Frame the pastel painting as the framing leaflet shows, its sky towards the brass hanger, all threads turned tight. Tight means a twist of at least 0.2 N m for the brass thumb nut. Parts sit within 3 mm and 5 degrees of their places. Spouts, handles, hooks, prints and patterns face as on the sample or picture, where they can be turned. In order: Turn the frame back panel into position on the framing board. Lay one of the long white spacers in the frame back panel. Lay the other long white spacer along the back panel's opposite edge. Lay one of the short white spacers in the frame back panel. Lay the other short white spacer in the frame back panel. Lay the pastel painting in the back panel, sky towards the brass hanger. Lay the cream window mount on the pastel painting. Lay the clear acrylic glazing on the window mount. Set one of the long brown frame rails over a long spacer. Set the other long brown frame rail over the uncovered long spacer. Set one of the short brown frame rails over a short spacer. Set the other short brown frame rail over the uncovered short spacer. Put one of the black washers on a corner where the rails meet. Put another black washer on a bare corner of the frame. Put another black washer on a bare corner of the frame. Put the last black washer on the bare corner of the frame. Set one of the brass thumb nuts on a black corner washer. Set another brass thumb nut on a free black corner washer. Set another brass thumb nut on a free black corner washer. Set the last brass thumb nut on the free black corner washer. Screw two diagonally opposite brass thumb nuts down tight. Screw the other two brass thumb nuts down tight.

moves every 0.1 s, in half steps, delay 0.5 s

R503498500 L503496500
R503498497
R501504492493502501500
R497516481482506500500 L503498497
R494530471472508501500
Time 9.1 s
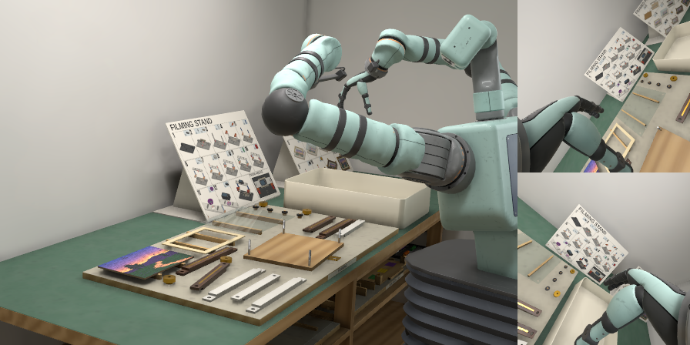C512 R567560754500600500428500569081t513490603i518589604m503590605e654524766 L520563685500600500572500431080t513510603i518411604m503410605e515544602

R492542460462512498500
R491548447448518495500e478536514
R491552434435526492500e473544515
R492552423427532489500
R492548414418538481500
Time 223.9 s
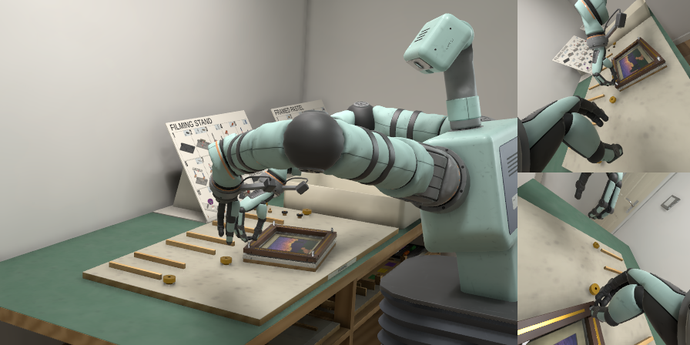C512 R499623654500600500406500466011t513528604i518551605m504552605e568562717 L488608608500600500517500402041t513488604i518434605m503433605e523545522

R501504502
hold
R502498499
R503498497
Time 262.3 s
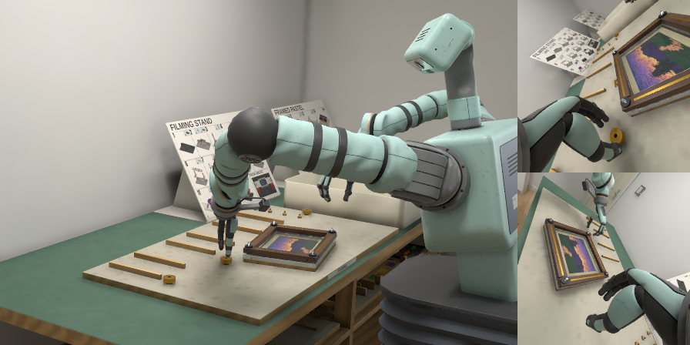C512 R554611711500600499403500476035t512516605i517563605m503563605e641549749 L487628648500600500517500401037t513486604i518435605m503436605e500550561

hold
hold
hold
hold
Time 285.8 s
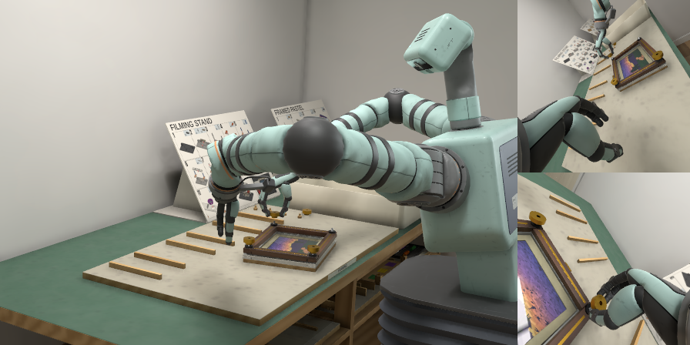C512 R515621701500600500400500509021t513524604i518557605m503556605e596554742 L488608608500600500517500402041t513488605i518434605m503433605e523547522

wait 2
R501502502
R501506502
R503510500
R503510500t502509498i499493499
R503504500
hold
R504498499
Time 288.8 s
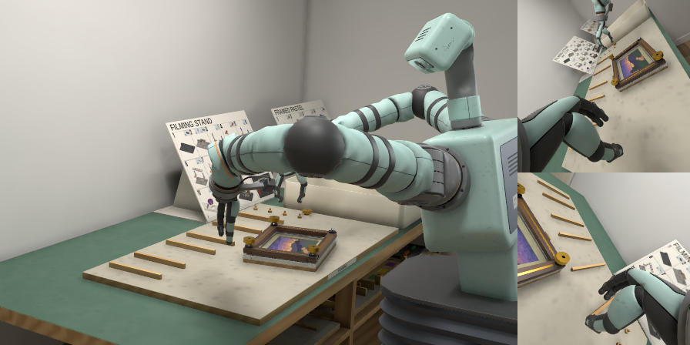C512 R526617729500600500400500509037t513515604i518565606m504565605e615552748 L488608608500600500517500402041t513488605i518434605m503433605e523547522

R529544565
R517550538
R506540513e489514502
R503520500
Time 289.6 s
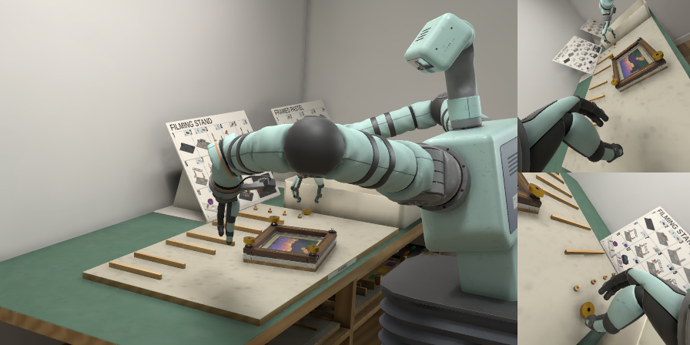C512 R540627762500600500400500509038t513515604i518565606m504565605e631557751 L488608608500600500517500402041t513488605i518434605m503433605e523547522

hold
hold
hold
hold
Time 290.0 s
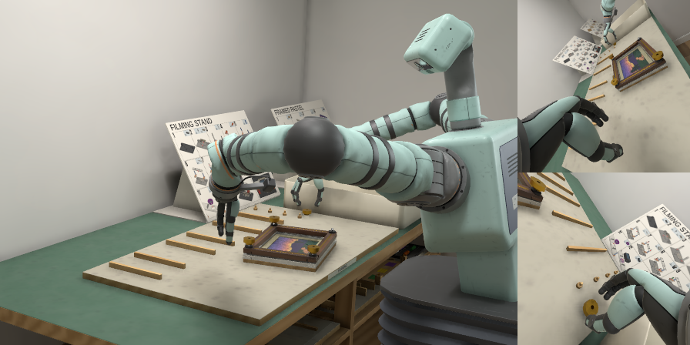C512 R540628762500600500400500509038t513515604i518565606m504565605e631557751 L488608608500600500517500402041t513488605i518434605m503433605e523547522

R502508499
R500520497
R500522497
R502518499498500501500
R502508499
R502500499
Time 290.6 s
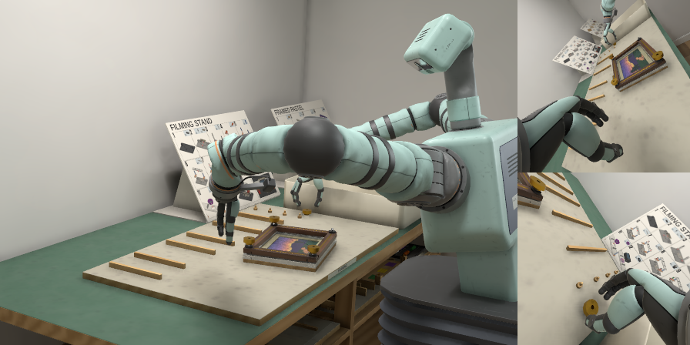C512 R540629762500600500400500509038t513515604i518565606m504565605e630557751 L488608608500600500517500402041t513488605i518434605m503433605e523547522

hold
hold
hold
hold
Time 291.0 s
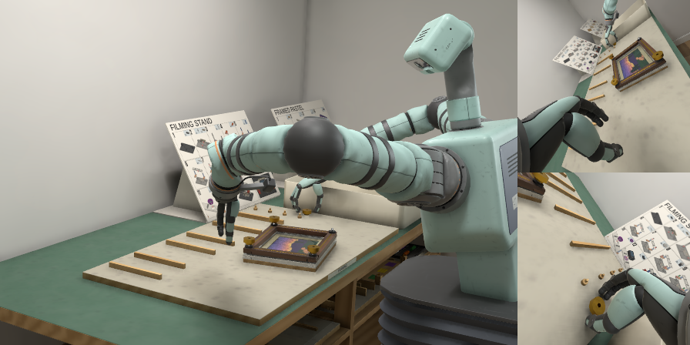C512 R539634762500600500400500509038t513515604i518565606m504565605e629560752 L488608608500600500517500402041t513488605i518434605m503433605e523547522

Rt500503500i500497500m500498500
Rt500508500i500491500m500492500
Rt499512500i500487500m500489500
Rt499506500i500494499m500494500
Rt500504499i500497499m500499500
Rt501508498i500496498m500500499
Rt501510497i500494498m500499499
Rm500498499
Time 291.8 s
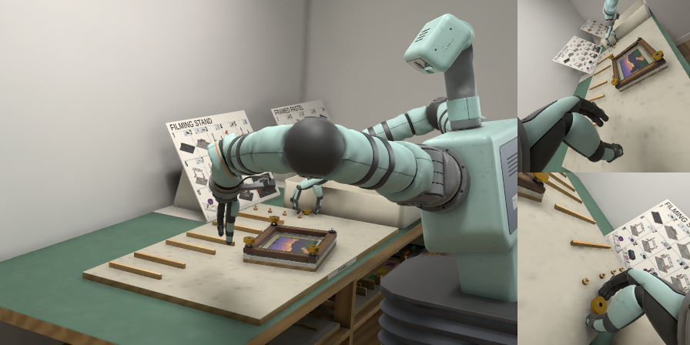C512 R539634762500600499400500509032t513517604i518562606m504562605e629560752 L488608608500600500517500402041t513488605i518434605m503433605e523547522

Rt501509498i499493499m500496499
hold
hold
R502480499
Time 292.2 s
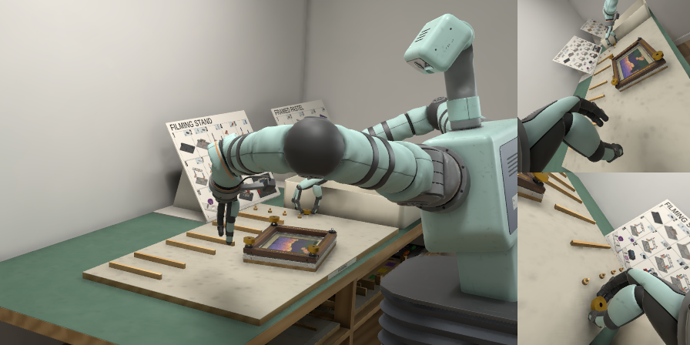C512 R539634762500600499400500509022t513522604i518556605m504557605e629560752 L488608608500600500517500402041t513488605i518434605m503433605e523547522

R500460497
R502436487
R503422473
R503434445
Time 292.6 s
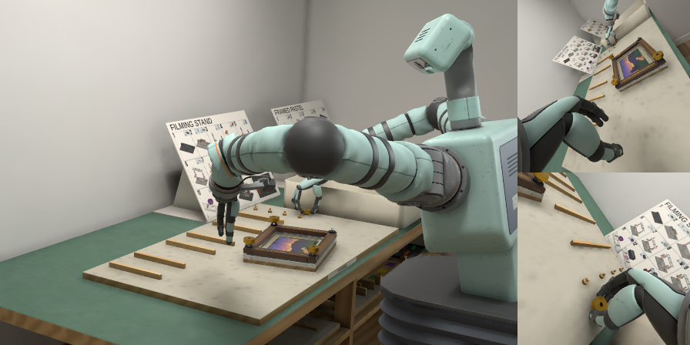C512 R539634762500600499400500509021t513523604i518556605m504557605e629560752 L488608608500600500517500402041t513488605i518434605m503433605e523547522

R502458416
R500478402
R501490397e485488497
R504494397500500500500e476488497
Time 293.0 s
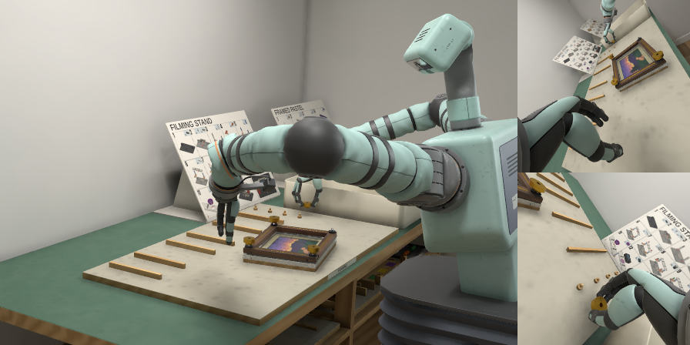C512 R539626761500600499400500509021t513523604i518555606m504557605e631557751 L488608608500600500517500402041t513488605i518434605m503433605e523547522

R504496397
R502496398
R502494404
R502496425
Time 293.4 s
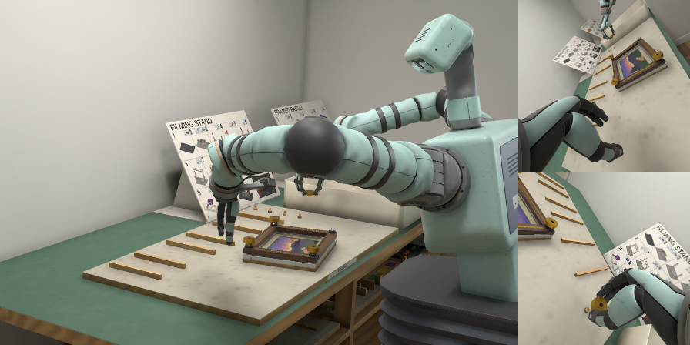C512 R539617745499600500400500509021t513523604i518555606m504557605e633551750 L488608608500600500517500402041t513488605i518434605m503433605e523547522

R504498449
R503496473
hold
hold
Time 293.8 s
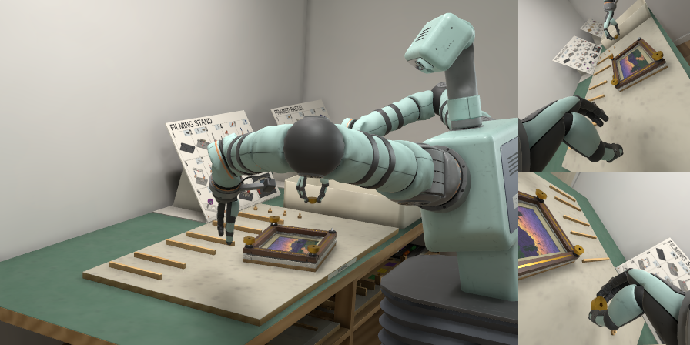C512 R540616722499600501400499509021t513523604i518555606m504557605e628550750 L488608608500600500517500402041t513488605i518434605m503433605e523547522

hold
hold
hold
B499501500
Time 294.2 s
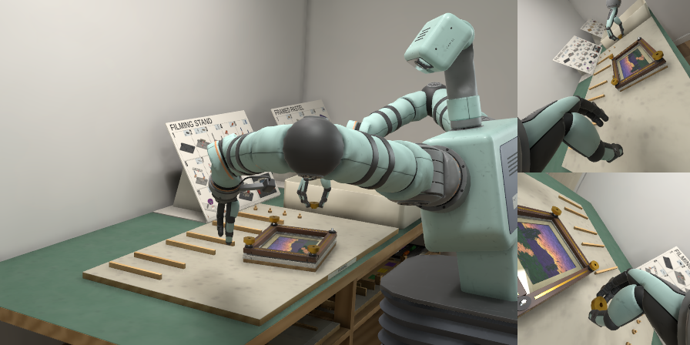C512 R540616710500600500400499509021t513523604i518555606m504557605e622550749 L488608608500600500517500402041t513488605i518434605m503433605e523547522

B492505500
B480513500
L506494492501500502500 B469521500
B463525500
B464523500
B473517500
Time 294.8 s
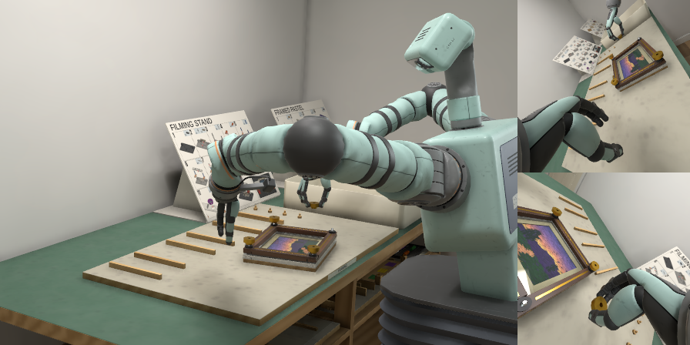C512 R540616710500600500400500509021t513523604i518555606m504557605e622550749 L488608608500600500517500402041t513488605i518434605m503433605e523547521

B487509500
hold
hold
hold
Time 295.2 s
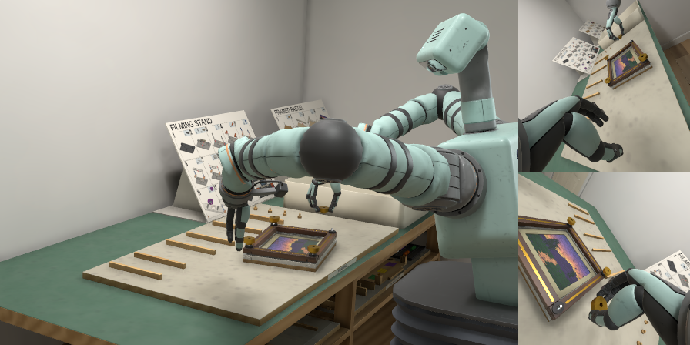C512 R547616697499600500400499509021t513523604i518555606m504557605e629550736 L495608595500600500517500402041t513488605i518434605m503433605e530547508

hold
hold
hold
hold
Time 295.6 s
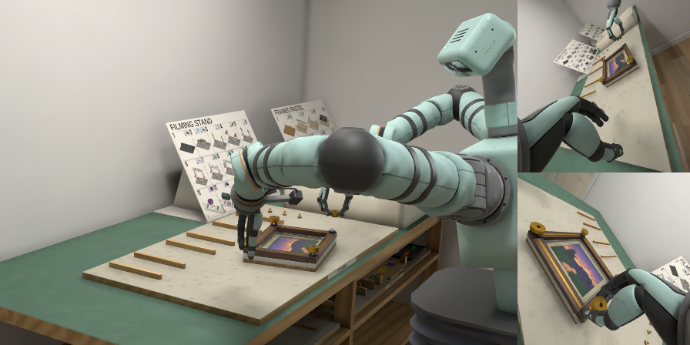C512 R550616689499600500400499509021t513523604i518555606m504557605e632550728 L499608586500600500517500402041t513488605i518434605m503433605e533547501

hold
hold
R504510499
R504522499
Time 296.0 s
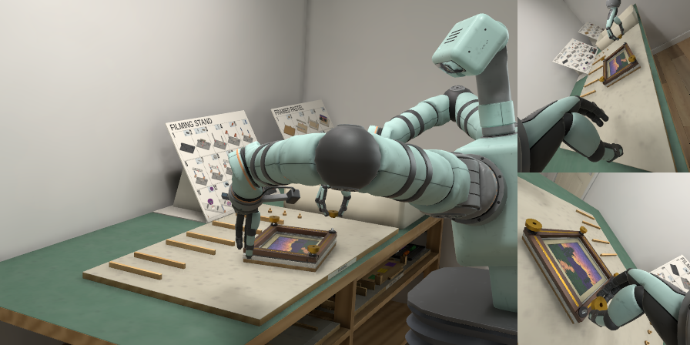C512 R550616689499600500400499509021t513523604i518555606m504557605e632550729 L498608587500600500517500402041t513488605i518434605m503433605e534547501

R502520499
R500510500
R503504500
R503502500
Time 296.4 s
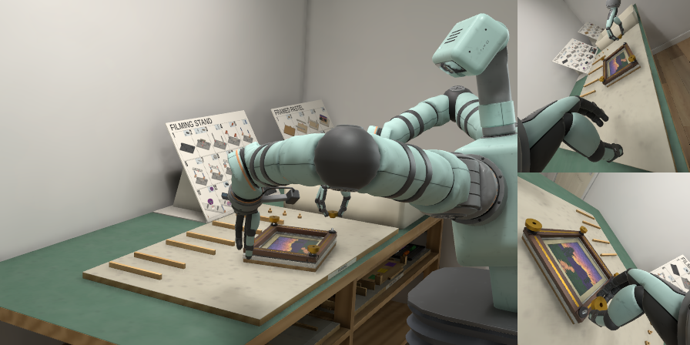C512 R550616690500600500400500509021t513523604i518555606m504557605e632550729 L498608587500600500517500402041t513488605i518434605m503433605e533547501

hold
hold
hold
hold
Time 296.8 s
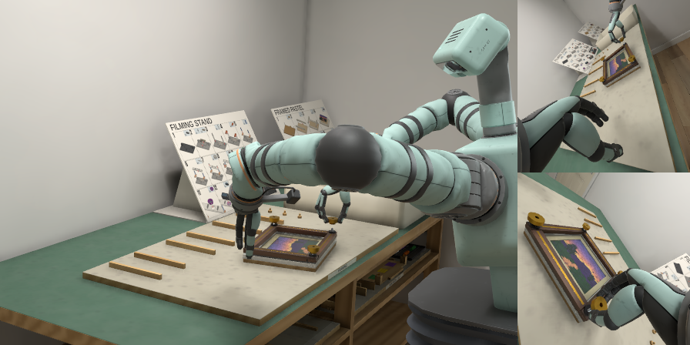C512 R550620689500600500400500509021t513523604i518555606m504557605e631553729 L498608587500600500517500402041t513488605i518434605m503433605e533547501

hold
R504500499
R503506497502500499500
R503510497
R502510499
R503506500
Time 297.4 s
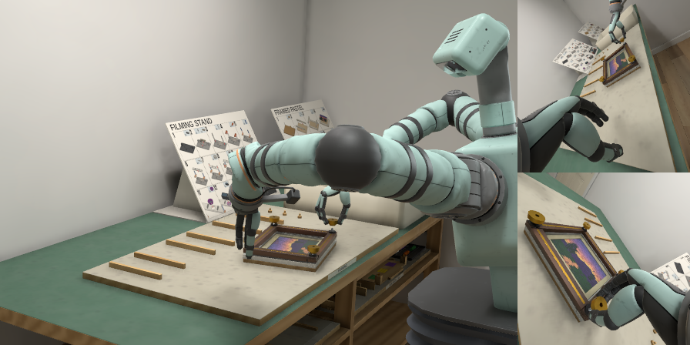C512 R550621689500600500400500509021t513523604i518555606m504557605e631553729 L498608587500600500517500402041t513488605i518434605m503433605e533547501

hold
hold
hold
hold
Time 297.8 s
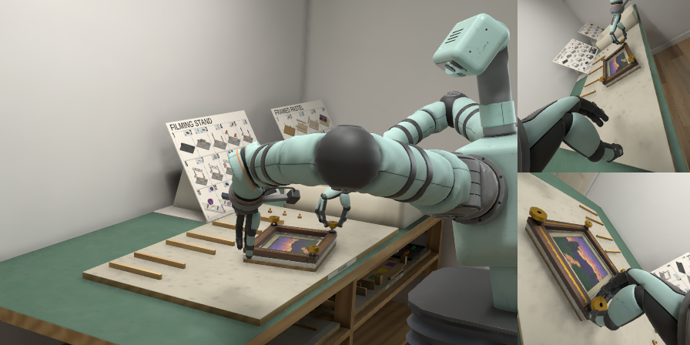C512 R550623689500600501400500509021t513523604i518555606m504557605e630554729 L498608587500600500517500402041t513488605i518434605m503433605e533547501

Rt501505499i500497499m500499500 L502500524500486500500
R503498500t500499500i500499500m500499500 L503502550500470500500
Ri500501500m500501500 L505504570500458500500
Rt500498500i500502500m500502500 L505504583500452500500
Rt500498500i500502500m500503500 L506504587500448500500
R502494499t500497500i500503500m500503500 L503504587500446503500
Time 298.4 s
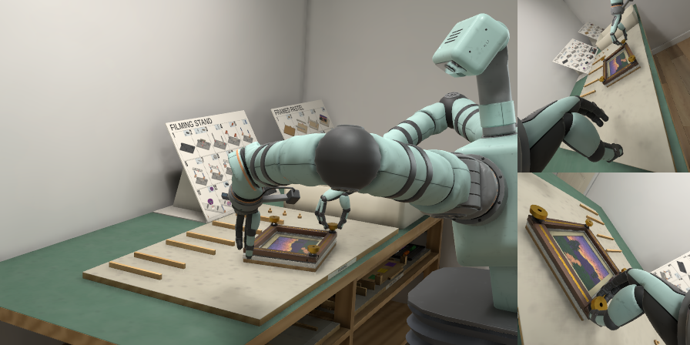C512 R550624689500600501400500509021t513523604i518556606m504557605e630555729 L498608588500600500519500402041t513488605i518434605m503433605e533547501

R502478499t500492500i500509500m500508500 L503502587501448504500
R502462499500494500500t500492500m500506500 L503504587501448502500
R504464499500476500500 L503504587501448502500
R503474500500460500500 L503504587500448503500e474496630
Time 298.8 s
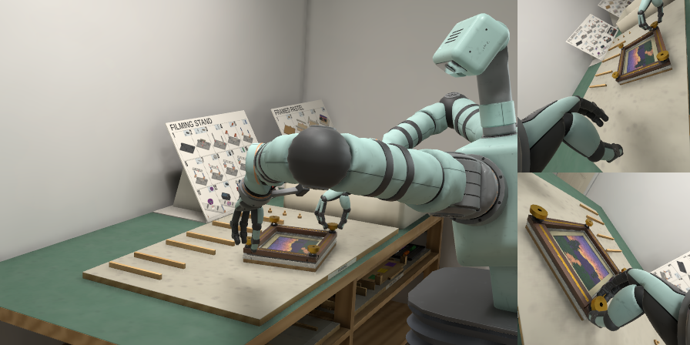C512 R550624689500600501400500509024t513521604i518558606m504559605e630555729 L498610604501600499549499413041t513488605i518434605m503433605e524549510

R501486502499450498500m500501500 L505504585500448503500e488494637
R501492502497448500500 L505504585501448502500e501494633
R502494499498448501500 L503506584500448500500
R502494499501448502500 L504504578500452500500
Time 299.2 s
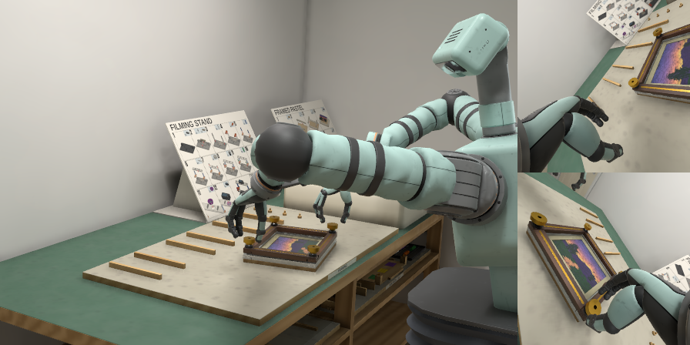C512 R550619689500600501400500504039t513514604i518566606m504566605e631552729 L498612623501600500579499439041t513488605i518434605m503433605e513551532

R502494499501446502500 L505502559500462500500
R500492497500446500500 L503500537501474502500
R502492496500446500500 L502500517501488502500
R502494496500448500500
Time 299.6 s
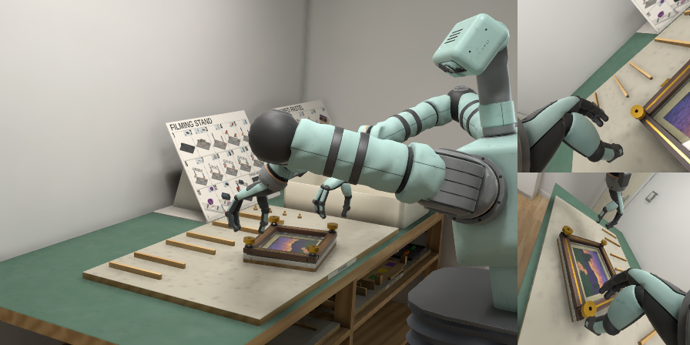C512 R550616690501600500405501468042t513512604i518567606m504567605e635550729 L499613642500600500597500474041t513488605i518434605m503433605e509550560

R500494497500448500500
R500494497500448500500
R500494497500448500500e461514494
R502494499500450500500
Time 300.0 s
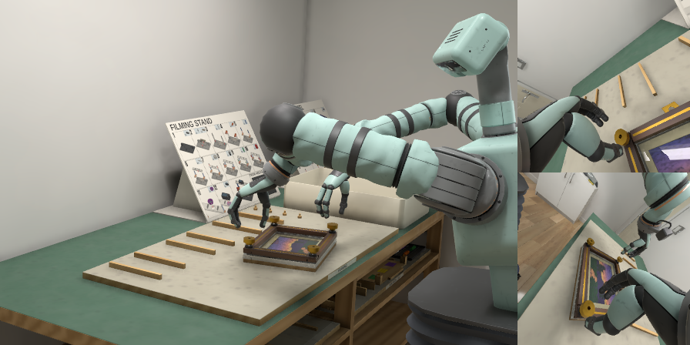C512 R550616690500600500426500433042t513512604i518567606m504567605e633553729 L499614654500600500600500500041t513488605i518434605m503433605e514549581

R502494499500462500500
R500494497503476500500
R500496497503488500500
R500496497500496500500
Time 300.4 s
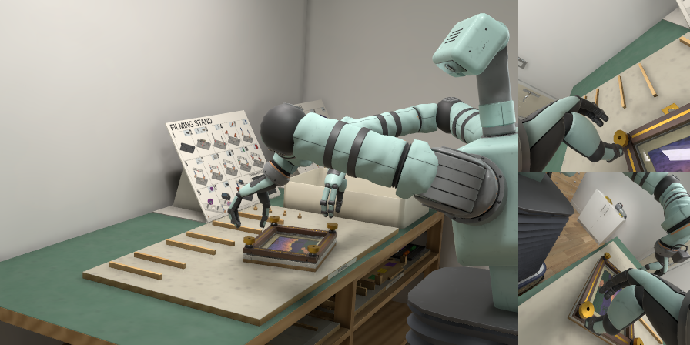C512 R550615690500600500458500409042t513512604i518567606m504567605e628558729 L499615654500600500600500500041t513488605i518434605m503433605e515549582

hold
hold
hold
hold
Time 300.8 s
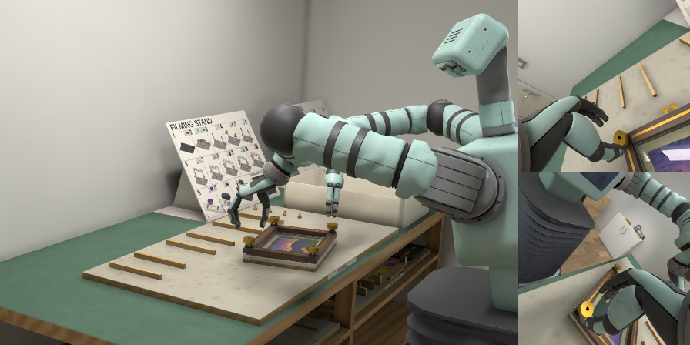C512 R550614690500600500482500402042t513512604i518567606m504567605e622559728 L499615654500600500600500500041t513488605i518434605m503433605e515549582

hold
R502498496
hold
hold
R500496497
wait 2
Lt500503500i500496501m500499500
Lt500510501i501489501m500493501
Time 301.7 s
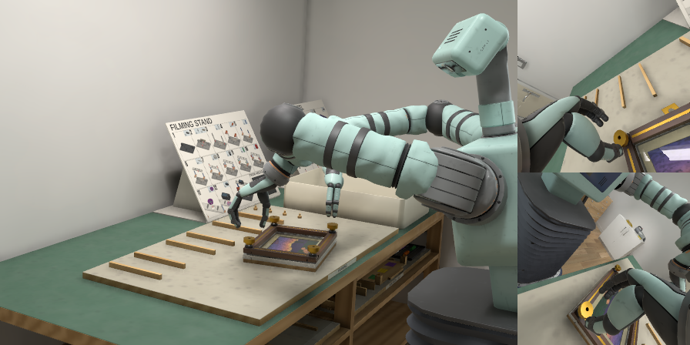C512 R550615690500600500483500402042t513512604i518567606m504567605e622559728 L499615654500600500600500500041t513488605i518434605m503433605e515549582

Lt500517500i502482500m501485501
Lt500519498i502483498m502480500
Lt500514498i501490499m502484499
Li501494498
Li500497499
hold
Lm500499500
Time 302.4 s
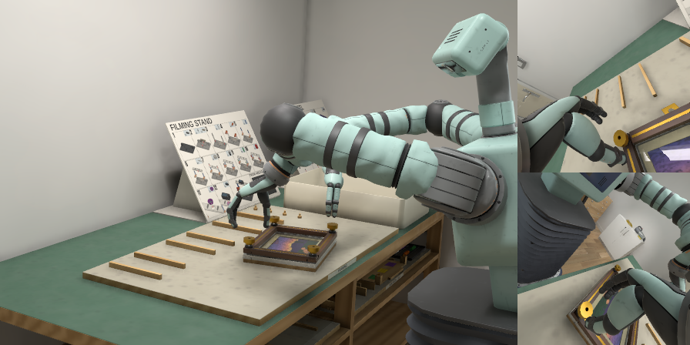C512 R550614690500600500483500402042t513512604i518567606m504567605e622559728 L499615654500600500600500500065t513500605i519420606m504423606e515549582

Rt500499500
Rt500496501i500505501m500503501
Rt500488501i501512501m501509501
Rt500482500i502519499m501517501
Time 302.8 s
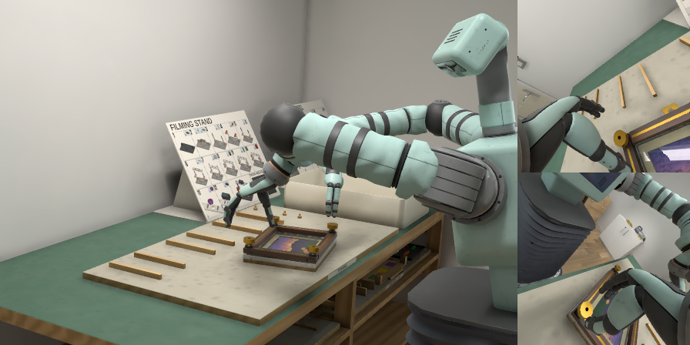C512 R550614690500600500483500402042t513512604i518567606m504567605e622559728 L499615654500600500600500500080t513510603i520411604m505411605e515549582

Rt500482498i502517497m502519499
Rt500488498m501515499
hold
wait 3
Rt500504501i500491502m500495500 Lt500492501i500509501m500504500
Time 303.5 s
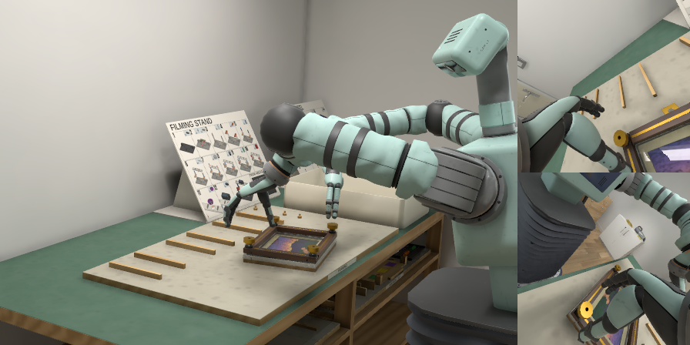C512 R550614690500600500483500402075t512496605i519585606m505582607e622559728 L499615654500600500600500500080t513510603i520411604m505410605e515549582

R500498497t500509501i500485501m500490499 L500498497t500486501i500514501m500510500
R500500497t500513501i500484501m500489500 L500500497t500485501i500515501m500512500
R503502497t500513500i500488500m500488500 L502502496t500488500i500513500m500512500
R503502497t500511500i500488500m500488500 Lt500488500i500513500m500512500
R500500497t500511500i500488500m500488500 L500500497t500487500i500512500m500512500
R500502497t500513500i500488500m500488500 L500502497t500487500i500512500m500512500
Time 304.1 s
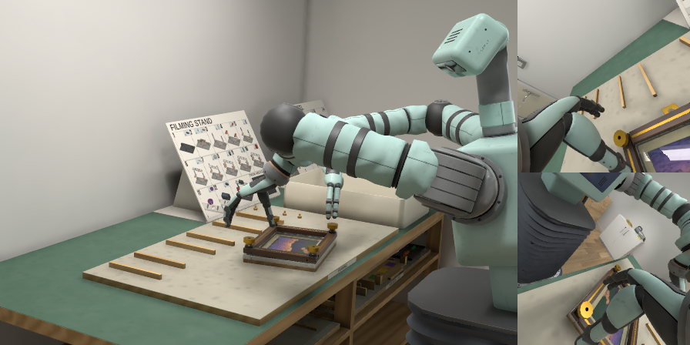C512 R550614690500600500483500402081t512491604i520588604m505589606e622559728 L499615654500600500600500500080t513509604i520413604m505411605e515549582

R502504499t500511500i500488500m500488500 L502504499t500489500i500512500m500512500
R502502499t500510500i500488500m500488500 L502504499t500490500i500512500m500512500
R500502497t500510500i500495500m500488500 L502502496t500490500i500505500m500512500
R502502496t500511500i500495500 L502502496t500496500i500505500m500505500
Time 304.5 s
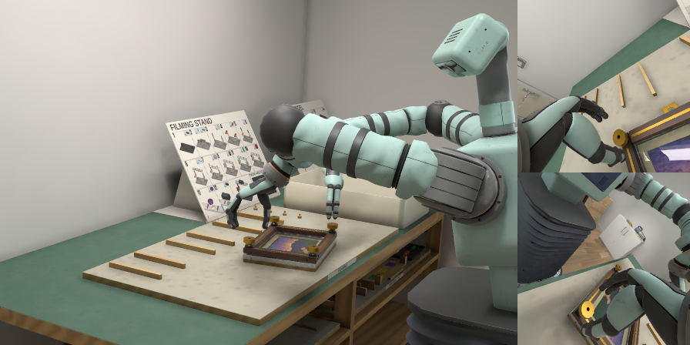C512 R550615690500600500483500402054t512505605i520570605m505574605e622560728 L499615654500600500600500500051t513492605i520431605m505426605e514550582

R503502497t500505500m500495500 L500502497t500496500i500502500m500506500
R502500499t500505500m500496500 L500502497t500496499i500503499m500502499
R500500497t501504499i500497499m500497499 Lt501487496i499507498m500507498
R500500497t501510497i499495498m500494498 L500500497t500497499i500501499m500501499
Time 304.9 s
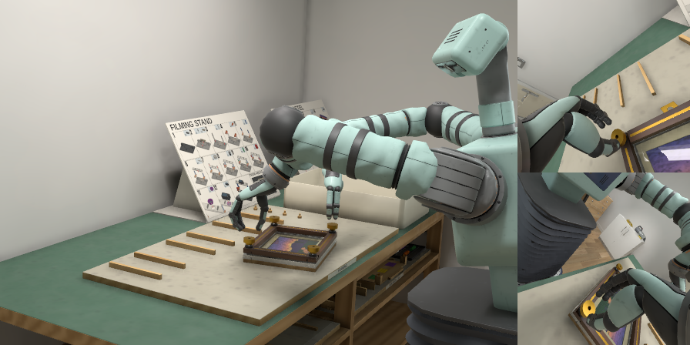C512 R550617690500600500483500402027t512518605i520555606m505560605e621561728 L499617654500600500600500500023t513479605i520446606m505440605e514551582

Rt500501500i500500499m500499500 Lt501492498i499503499m500504499
Ri500502501m500501501 L502498496t499505502i501497501m500499501
hold
Li501497501
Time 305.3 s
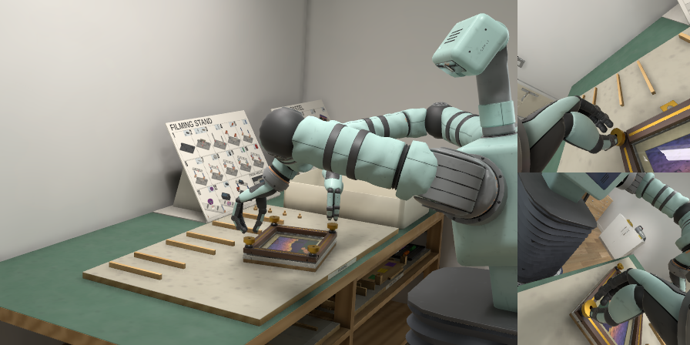C512 R550618690500600500482500402012t512527605i520550606m505551606e621561728 L499618654500600500600500500010t513472605i520450605m505448605e514551582

hold
hold
R502508496 L500506497
R503516497 L500516494
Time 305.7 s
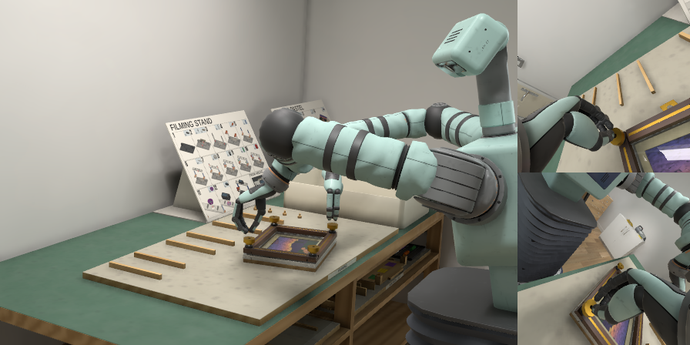C512 R550618690500600500482500402005t513531604i520548605m505548605e621561728 L499618654500600500600500500000t513465603i519453604m505452604e514552582

R502514499 L502514496
R500510497500508500500 L503508497500506500500
R500506497502546499500e524490506 L500508497500544500500t501501500
R500506500502586499500 L499506498499586498500
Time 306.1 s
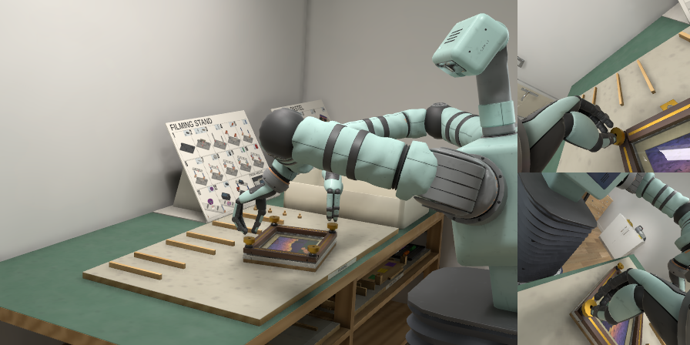C512 R550618690500600500482500402008t513529605i520550606m505550606e621561728 L499618654500600500600500500007t512470605i520450605m505450605e514552582

R500508500502604499500 L499506496499604498500t500503500
R501508502500606500500m501501500 L500506497500606500500e481530419
R501506502500598500500 L499506498500600500500t499503500
R503506500500588500500i501501500 L499506498500592500500t500501500
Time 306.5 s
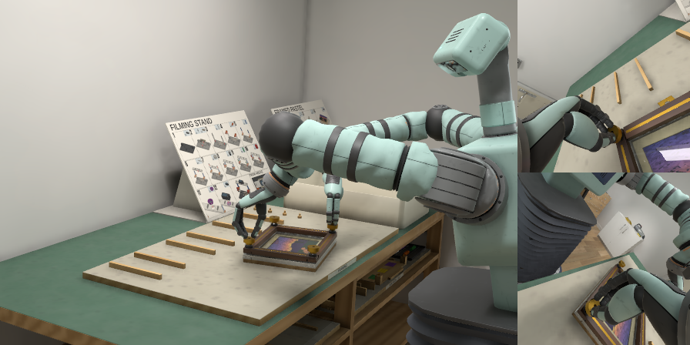C512 R550621690500600500475500403008t512528605i520549605m505549605e622563728 L499621654500600500600500493006t512469604i520450605m505450605e514553582

R503508500500588500500 L500506497499590498500
R503506500498594501500 L500506497499592498500t500499501
R503506500498598501500m499500500 L500506500500596500500
R502506499500604500500e426500484 L500506500500602500500t500499500
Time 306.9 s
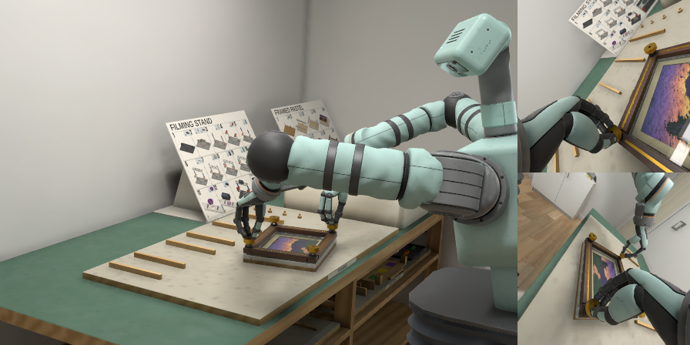C512 R550621690501600501415501447008t512528605i520549605m505549605e632555729 L499621653500600500568500426008t513471604i520450605m505450605e509559566

R502506499500606500500 L499506498500608500500i500500501
R502504499500608500500i499501501 L502504499500610500500m500499501
R502502499502590499500m500499501 L502502499500592500500
R502496499502548499500 L502498499500550500500
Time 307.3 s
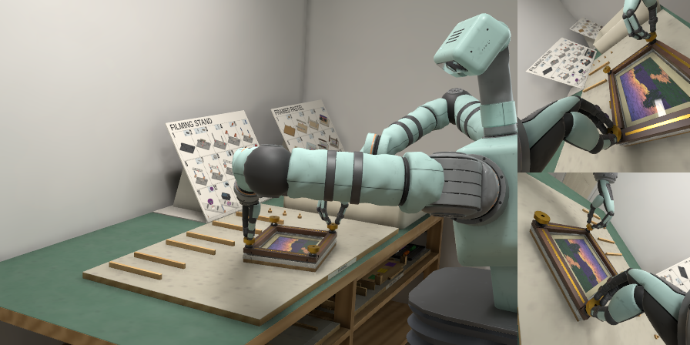C512 R550621690500600500401500513009t512529605i521550605m506550605e631552729 L499621653500600499505499400009t513472605i520450605m505451605e508564559

R502494499500498500500 L503494500498498501500
R504494499499444498500 L504494499498442501500i500499500e488486449
R504494499499408498500m500501500e586524539 L503496497500406503500
R504496499500394500500i500499500 L503496497501396502500
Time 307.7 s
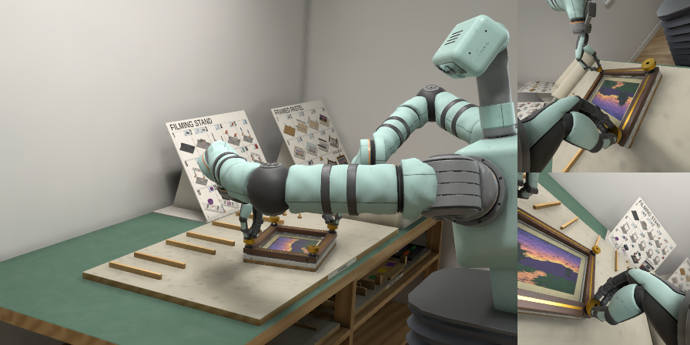C512 R550621690499600500439500579008t513529605i520549605m505550605e614550724 L499621653500600500433500426007t513471604i520451605m505450605e509575569

R504498499501392502500 L503496497501394502500
R503500500500394500500 L502498499503396500500
R500498503498398501500 L503498500503400500500
R498496501498406501500 L502496499502406499500
